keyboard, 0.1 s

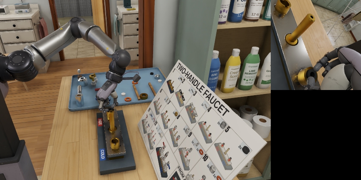R -105 486 681, 9 100 0, -76 7 -65, 7, tips 14 24 91, 15 51 92, 6 37 55, -8 35 49. Base. Camera 1438, -1 50 86, 100 1 0

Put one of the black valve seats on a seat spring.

> x7 ring 0 1 -1
